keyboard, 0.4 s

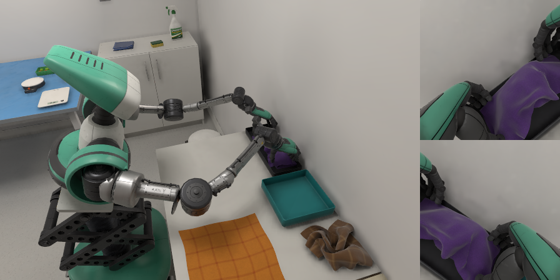R 254 761 816, 0 99 15, 94 -5 34, 66, tips 15 6 124, 21 87 126, 4 87 125, -13 88 122, -28 90 109. L 210 765 991, 6 99 -13, -99 5 -12, 66, tips 15 -6 125, 21 -87 125, 4 -87 125, -13 -88 122, -27 -88 110. Base. Camera 802, -3 63 78, 100 5 0

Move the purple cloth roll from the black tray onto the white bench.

R> f1 x1 L> f1
